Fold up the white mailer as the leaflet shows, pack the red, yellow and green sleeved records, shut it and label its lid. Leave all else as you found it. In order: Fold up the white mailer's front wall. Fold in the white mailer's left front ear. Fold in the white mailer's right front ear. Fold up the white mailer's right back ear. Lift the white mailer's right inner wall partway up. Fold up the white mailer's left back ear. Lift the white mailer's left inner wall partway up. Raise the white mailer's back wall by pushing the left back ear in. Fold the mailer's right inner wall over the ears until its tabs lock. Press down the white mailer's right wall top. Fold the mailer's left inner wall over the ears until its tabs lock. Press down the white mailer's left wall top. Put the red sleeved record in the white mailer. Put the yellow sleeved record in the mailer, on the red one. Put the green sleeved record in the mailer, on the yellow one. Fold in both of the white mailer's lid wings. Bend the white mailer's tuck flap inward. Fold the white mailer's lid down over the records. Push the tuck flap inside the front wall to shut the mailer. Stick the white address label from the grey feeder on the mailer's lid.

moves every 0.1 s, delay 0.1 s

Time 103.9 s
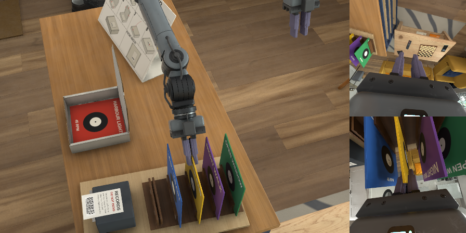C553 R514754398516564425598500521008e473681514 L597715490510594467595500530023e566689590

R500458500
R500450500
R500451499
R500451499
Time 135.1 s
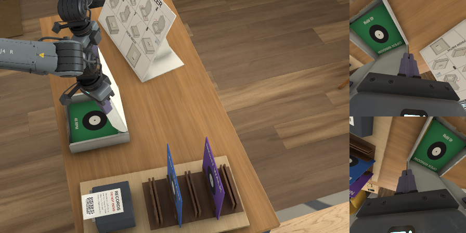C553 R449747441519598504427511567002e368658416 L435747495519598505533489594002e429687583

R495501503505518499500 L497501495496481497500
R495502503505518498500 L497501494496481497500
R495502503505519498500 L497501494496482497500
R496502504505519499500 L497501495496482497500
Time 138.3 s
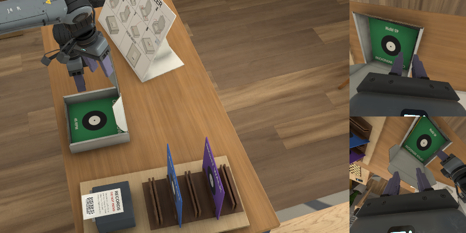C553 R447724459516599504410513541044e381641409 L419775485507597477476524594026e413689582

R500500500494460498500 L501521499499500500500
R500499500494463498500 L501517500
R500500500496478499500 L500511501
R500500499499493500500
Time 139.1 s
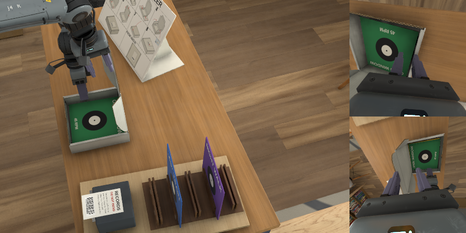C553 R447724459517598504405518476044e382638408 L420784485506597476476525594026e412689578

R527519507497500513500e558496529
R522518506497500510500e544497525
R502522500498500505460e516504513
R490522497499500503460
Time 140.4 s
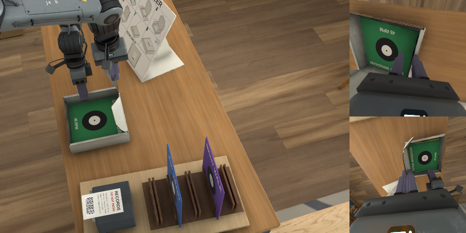C553 R456732461503600500403503475003e400638418 L420784485506597476476525594026e412689578

R503501501505500484500
R503502501505500482500
R505502501505500481500
R504502501506500481500
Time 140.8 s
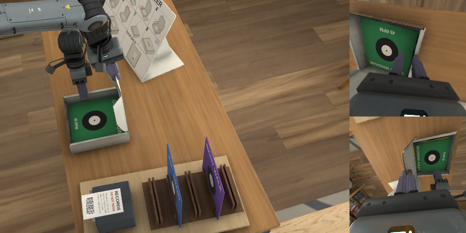C553 R457732462521598505405521475002e389640412 L420784485506597476476525594026e412689578

R504503501506500481500
R505503502505500481500
R505503502505500481500
R505504502506500481500
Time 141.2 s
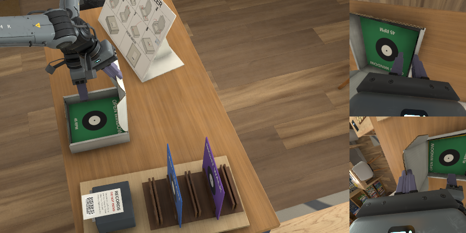C553 R459733462547588512415548478002e372642407 L420784485506597476476525594026e412689578

R505504502505500481500
R504504502505500482500
R505505502505500482500
R505505502505500482500
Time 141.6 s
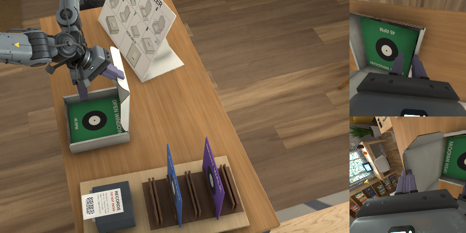C553 R461734462569570518432571482002e361647408 L420784485506597476476525594026e412689578

R505505502505500482500
R506505502505501482500
R506505502505501483500e502521515
R506505502505501483500
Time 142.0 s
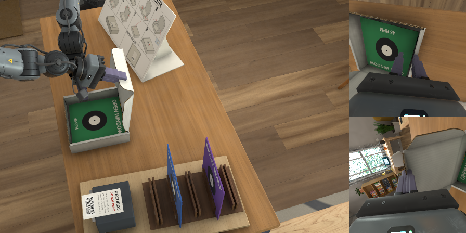C553 R463735463586546523455589488002e357654412 L420784485506597476476525594026e412689578

R506506502504501482500
R506506502504501482500
R504505501504501485500
R496501499501501496500
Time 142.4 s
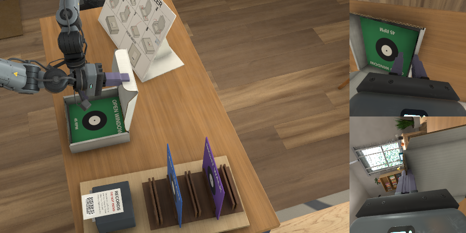C553 R466737464595519525481598495002e359665422 L420784485506597476476525594026e412689578

R488497497498501508500
R484496496496501514500
R483496496496501515500
R483497496497500514500
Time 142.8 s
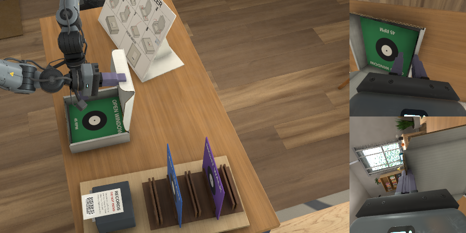C553 R462736463594525524475597493002e356662418 L420784485506597476476525594026e412689578

R483498496497500514500
R483499496497500514500
R484499496497499513522
R490500498498499508500
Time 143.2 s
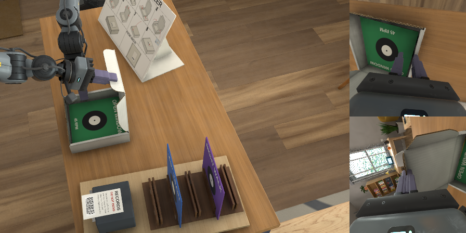C553 R455734461586546522455589488002e351652410 L420784485506597476476525594026e412689578

hold
hold
hold
R500499499500500500500
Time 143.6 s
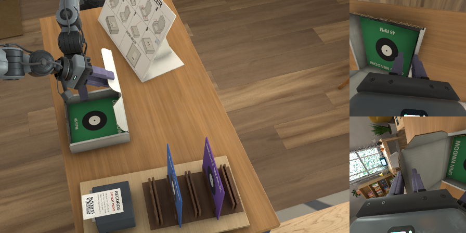C553 R452735461582553521449585486024e351649409 L420784485506597476476525594026e412689578

R499499499500500501500 L500508502
R494496498499500504500 L499496501
R489490498498500507500 L497482504498499500540
R483482496497500510500 L497475517495496500540e499501537
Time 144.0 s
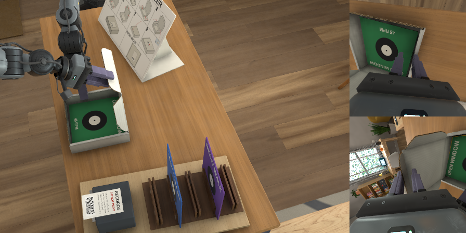C553 R451733460580557521445582485024e349646407 L420782485506597476476525594026e412689581

R480478491498500512476 L497478535492492501540e497499555
R491492477501497513500 L497481545491490501540
R505510461504493513500 L498480544491490501535
R513517452505492513500 L505478541491491501500
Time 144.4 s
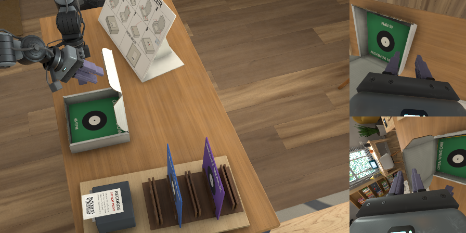C553 R445727455570568521434573483024e345637403 L418773497508594467466533588050e410688599

R512518452506492514500e526491495 L512477539492491501500e498485552
R513521456505493515500e535496498 L524478532495494501500
R515525464504494515500e542505504 L537479522
R517534488501496515500e550514511 L544479515499499500500
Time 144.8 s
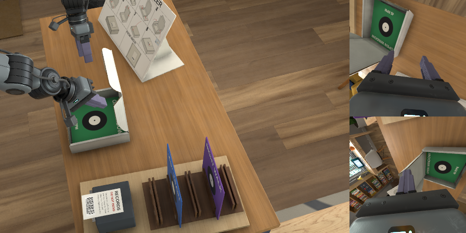C553 R450735435552579534422560480000e356633401 L423763514511590458455542579071e409683621

R517538509498499514500 L544481511
R511527513498500509500 L544482507
L542483497
L532488479e511510476
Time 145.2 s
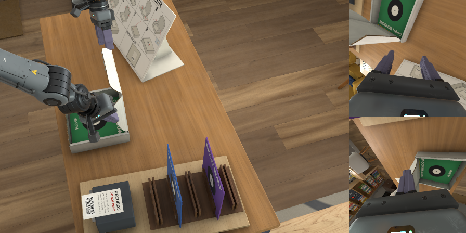C553 R457749434535586537413545478000e375639406 L443754519511590458455543578071e414681626

L523494463e513514463
L516498454e513514456
L510499455e511511458
L505499472
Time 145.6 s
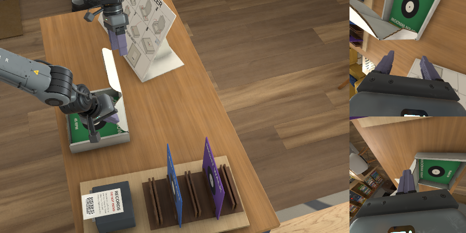C553 R457749434535587536413544478000e375639406 L454751505511590458455543578071e419686611

hold
L500501501
hold
hold
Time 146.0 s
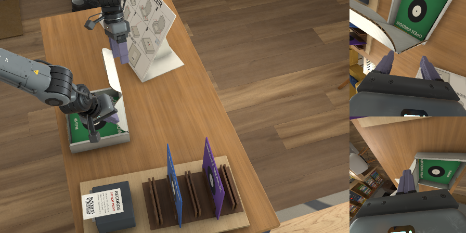C553 R457749434535587536413544478000e375639406 L455751498511590458455542578071e421688605

hold
L500501501
L500501501
hold
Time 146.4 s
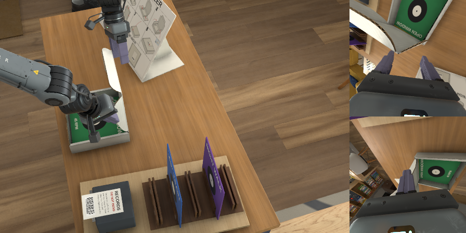C553 R457749434535587536413544478000e375639406 L455751498511590458455543578071e421688605

L501500501
hold
hold
R500500508499500504500 L491500492
R500500515498499507500 L483500484
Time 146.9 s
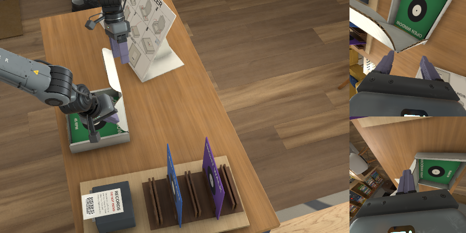C553 R456749434534587535413543478000e376639407 L455751498511590458455543578071e420688604

R497500516498499505500 L485500481
R490502513 L489501482
R483505511 L488503483
R480506509 L485505483
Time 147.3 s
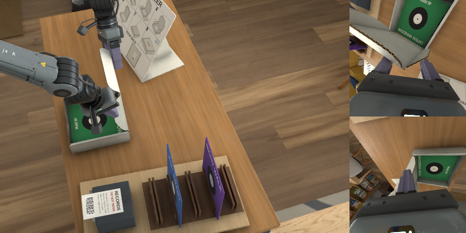C553 R455749440528590534410537476000e377639407 L450751491511590458455542578071e421688600

R476509502500500502500 L480508485e504500491
R473512497500500504500 L475511488499499500500e504500494
R473516495500500504500 L475514492
R473519495499499504500 L476517493
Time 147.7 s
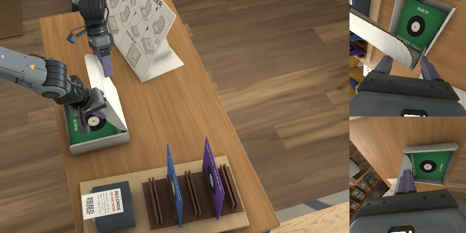C553 R445753441526591533409535476000e372640406 L441754485511590458454542578071e422688596

R476521495499499505500 L479520494
R478523495499500505500 L482520494
R481525496499500504500 L484522495
R482527497499500504500 L486523496
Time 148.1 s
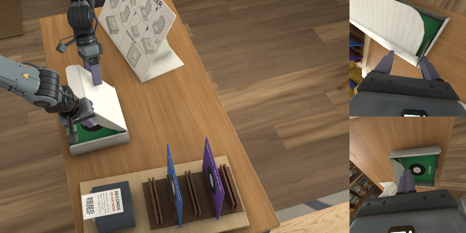C553 R434762438520593531407528475000e370643407 L432762483511590458454543578071e421689593

R485528498500500505500 L488524497e498500489
R488529498500500505500 L490526498e499500488
R491530498499500504500 L493527498
R493529499499500504500 L496526500
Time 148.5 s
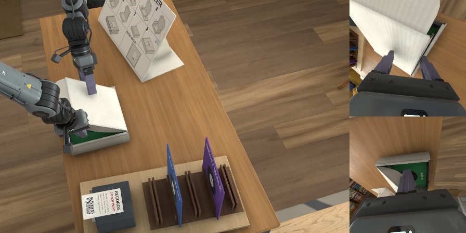C553 R428774436513594530405521475000e372649411 L426773481511590457454543578071e419689589

R497518501 L497517504
R500506501 L498508508
R502500491 L499509506
R502497482500500500540 L500513501
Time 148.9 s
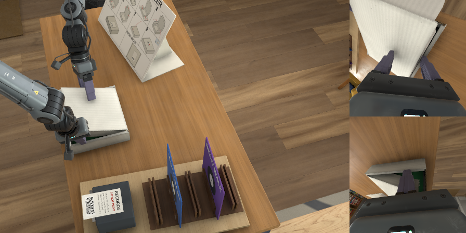C553 R426782436510595529405518475000e376654415 L425780482511589457454543578071e418689587

R490483481500500500540 L501512500
R475471488499500500540e473473474
R473472507495501499540
R481479529491501498540
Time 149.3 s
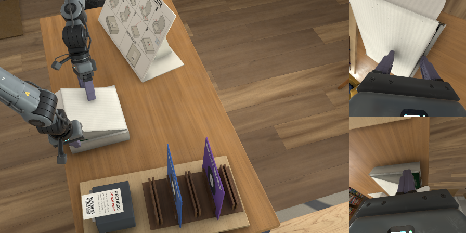C553 R421775429510595529405517475000e370647410 L425781483511590458454542578070e417689586

R486486542489502497540
R490492544488502497540
R494503542489502497540
R498511534491502497540
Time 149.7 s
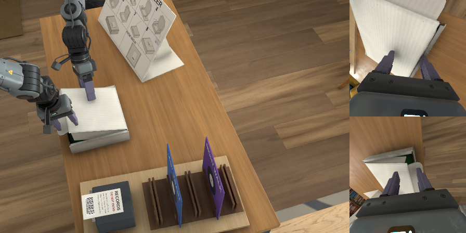C553 R414769445514598513405517475053e362645406 L425781482511590459454541579070e417689585

R499509520495501499526
R499503506
hold
hold
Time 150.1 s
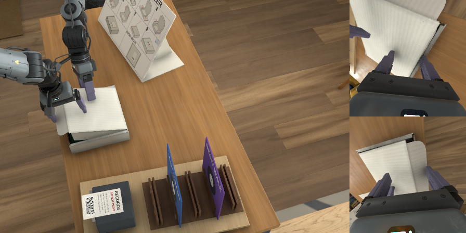C553 R414772455517599504405517475094e364650410 L425781482511590459454541579070e417689585

R503507500500497500500
R506513501500495500500
R509513503
R512511503
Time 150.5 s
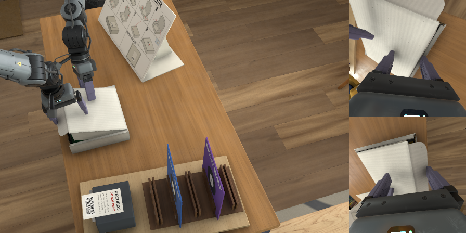C553 R415775455516599505406517471094e366652412 L425781482511591459454541579069e417689585

R513507503
R512505503
R509507502500499500500
R505510501499499502500
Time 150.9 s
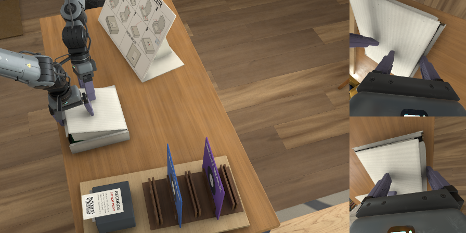C553 R420779456515599505406516471094e372655415 L425781482511591459454541579069e417689585

R503513500498500504500
R502514500498500506500e517508512
R499516499497500508500e521509515
R496516498496500511500
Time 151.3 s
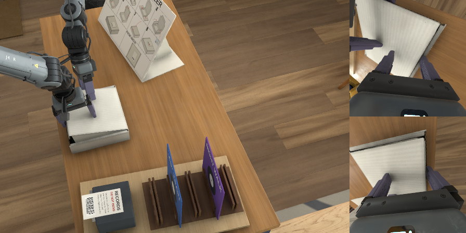C553 R420781457511599504405512470094e374657417 L425781482511591460454541579069e418689585

R492502497496500512500
R491489496
R503488500
R520496505
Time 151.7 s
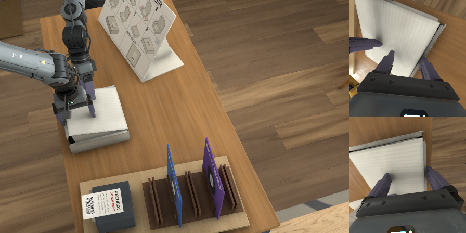C553 R418779456503600501405504470094e377656417 L425781482511591459454541579069e417689585

R519512508500500501500
R510523508501501499500
R503524507501501498500
R503523507
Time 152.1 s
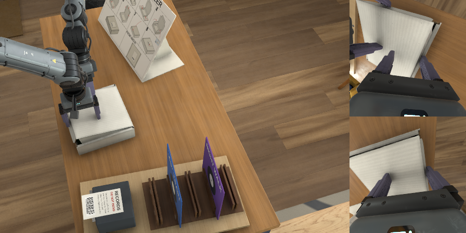C553 R423781456501600500405501469094e382658422 L425781482511591459454541579069e418689585

R504520507501501501500
hold
R501501504500500500500 L501500504500500500500
hold
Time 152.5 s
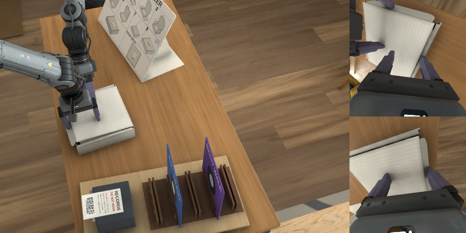C553 R423784456504600501405504469094e380659422 L425781482512591459454541579069e418689585

hold
R501500500
hold
hold
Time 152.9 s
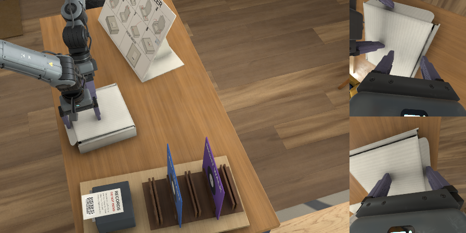C553 R423784457504600501405504468094e381659422 L426781483512591460454541579071e418689586

hold
hold
hold
hold
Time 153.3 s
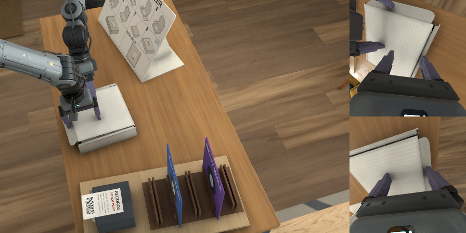C553 R423784457504600501405504469094e381659422 L425781483512591460454541579071e418689586

R500493499501496499500 L501503499
R499485497502492497500 L501504498
R497477495503494494500 L501507498
R494473496504498492500 L501510498
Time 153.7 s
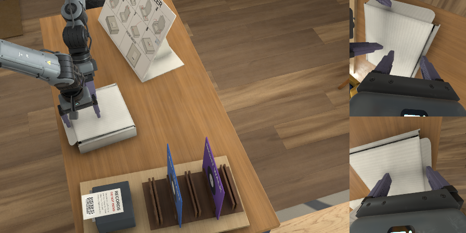C553 R423780456506600502407507463094e379656419 L426781483512591460454541579070e418689585

R489474495504500491500 L501511498
R485481493504501490500
R485499493503500492500 L501510499
R488514494502500495500
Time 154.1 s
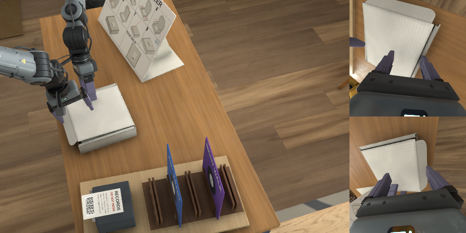C553 R419770454519598508410521463094e366649409 L426781483511592461454539580070e417689584

R494512497
R497504498
hold
hold
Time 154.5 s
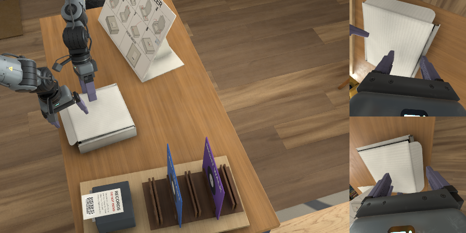C553 R416774453524597510411526463094e362650409 L426781483511592462454539580070e417689584

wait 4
R497513498503500494500
R495526497505500487500e489513508
R495529498505500486500
R503523500505499487500
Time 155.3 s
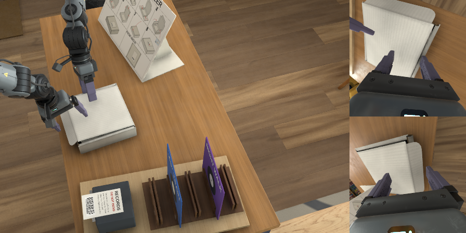C553 R415781453535593515414538465094e359654413 L426781483511592462454539580070e417689584

R506514502503499492500
R508504503
R507495501
R503489500499501502500
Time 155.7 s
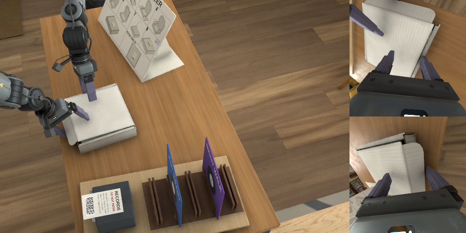C553 R417786454543588519419547466094e359658415 L426781483511592462454539580070e417689584

R501486499498500503500
R501484499498500504500
R501485499498500505500
R503487500498500506500
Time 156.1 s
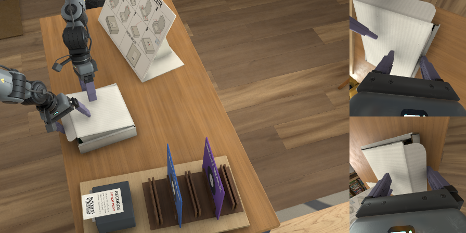C553 R418780454540590517417543465094e359654412 L426781483511592462454539580070e417689584

R502492500
hold
R501499500500500500500
hold
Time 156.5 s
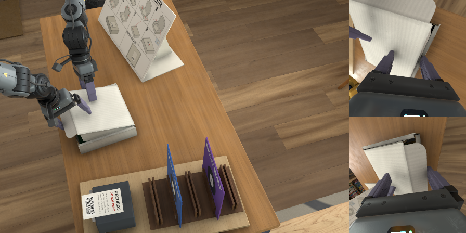C553 R419776454535593515414538464094e360652411 L426781483511592461454539580070e417689584

R501501500500500501500
R504505502498500504500
R508509503497500508500
R511509504497500507500
